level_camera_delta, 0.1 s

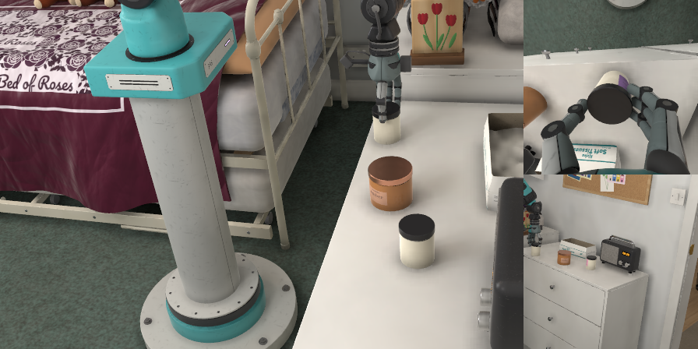R 156 754 1286, -3 99 -13, 30 13 94, 55, tips 0 -37 122, 19 28 123, 0 33 123, -19 28 123. Camera 825, -8 56 82, 99 14 0

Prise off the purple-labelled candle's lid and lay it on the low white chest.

R500500500500500500482t500533490i500484496m500480496r500483496
